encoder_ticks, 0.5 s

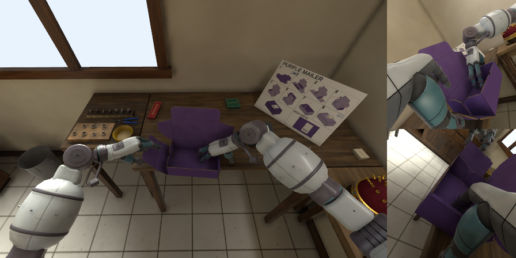R joints 33 39 -39 105 67 -67 -51, 556 -111 21, 11 0 -99, 8 100 1, 119, tips 22 -14 152, 30 130 154, 5 129 154. L joints 4 31 0 113 93 -58 -62, 524 181 120, 27 -53 -80, -38 71 -60, 46, tips 22 -12 154, 22 -102 155, 8 -54 93. Torso joints 551. Base. Head 0 49. Camera 129 0 728, 66 0 -75, 0 -100 0
2425,2489,1602,3247,2815,1288,1468,119,22,-14,152,30,130,154,5,129,154,2098,2406,2053,3337,3108,1388,1346,46,22,-12,154,22,-102,155,8,-54,93,551,0,0,2048,2047,2601

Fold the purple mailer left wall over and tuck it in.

2435,2485,1590,3244,2796,1272,1481,119,22,-14,152,29,130,154,7,132,155,2251,2443,1881,3431,2842,1294,1659,43,21,-15,153,22,-102,155,9,-54,93,550,0,0,2048,2047,2601
